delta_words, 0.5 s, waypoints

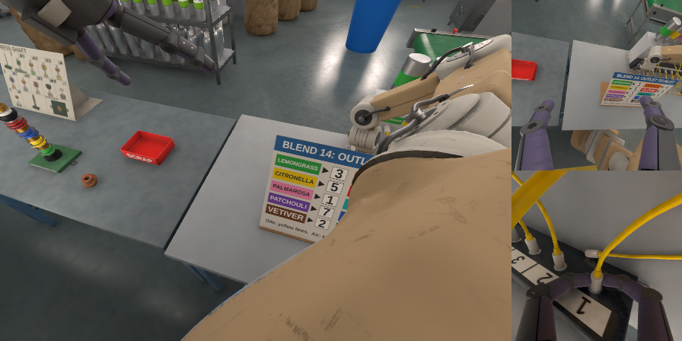R 423 597 483, 51 83 22, -86 48 19, 9, tips 0 -14 129, 0 12 129. L -133 146 287, 33 82 48, 94 -25 -22, 126, tips 0 75 146, 0 -74 147. Base. Head -45 52. Camera 648, 0 79 61, 100 0 0

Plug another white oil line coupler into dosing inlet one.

R right 0 tipaway 0 open 18t500491501i500510501 L right 0 B500500500
